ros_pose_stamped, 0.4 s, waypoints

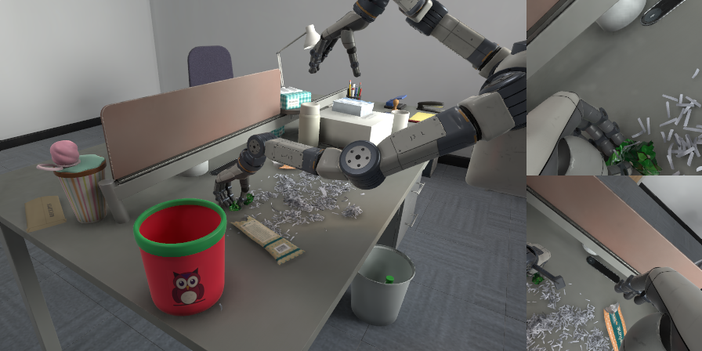R 434 85 375, 0 0 -100, 100 0 0, 96, tips 15 -12 123, 21 106 124, 4 106 125, -13 107 122, -28 104 102. L 637 243 15, 0 -1 -100, -100 -2 0, 15, tips 15 -31 125, 21 -63 126, 4 -59 125, -12 -57 122, -28 -66 110. Camera 79 929 496, 51 -75 -41, -83 -56 0
right_pose: {position: {x: 0.4345, y: 0.0854, z: 0.3748}, orientation: {x: -0.708, y: -0.707, z: 0.000, w: 0.000}}
right_gripper: {position: 0.0960}
right_thumb: {thumb_x: 0.0149, thumb_y: -0.0120, thumb_z: 0.1231}
right_index: {index_x: 0.0211, index_y: 0.1056, index_z: 0.1242}
right_middle: {middle_x: 0.0039, middle_y: 0.1063, middle_z: 0.1253}
right_ring: {ring_x: -0.0126, ring_y: 0.1067, ring_z: 0.1216}
right_little: {little_x: -0.0282, little_y: 0.1044, little_z: 0.1022}
left_pose: {position: {x: 0.6371, y: 0.2431, z: 0.0150}, orientation: {x: 0.716, y: -0.699, z: 0.005, w: 0.005}}
left_gripper: {position: 0.0154}
left_thumb: {thumb_x: 0.0153, thumb_y: -0.0308, thumb_z: 0.1246}
left_index: {index_x: 0.0210, index_y: -0.0635, index_z: 0.1259}
left_middle: {middle_x: 0.0042, middle_y: -0.0589, middle_z: 0.1254}
left_ring: {ring_x: -0.0125, ring_y: -0.0568, ring_z: 0.1220}
left_little: {little_x: -0.0276, little_y: -0.0661, little_z: 0.1097}

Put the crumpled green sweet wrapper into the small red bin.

right_pose: {position: {x: 0.4353, y: 0.0855, z: 0.3741}, orientation: {x: -0.707, y: -0.707, z: 0.000, w: 0.000}}
left_pose: {position: {x: 0.6338, y: 0.2435, z: 0.0081}, orientation: {x: 0.715, y: -0.699, z: -0.002, w: 0.010}}
left_gripper: {position: 0.0000}
left_thumb: {thumb_x: 0.0152, thumb_y: -0.0383, thumb_z: 0.1249}
left_index: {index_x: 0.0211, index_y: -0.0532, index_z: 0.1257}
left_middle: {middle_x: 0.0042, middle_y: -0.0504, middle_z: 0.1255}
left_ring: {ring_x: -0.0125, ring_y: -0.0476, ring_z: 0.1216}
left_little: {little_x: -0.0277, little_y: -0.0561, little_z: 0.1097}
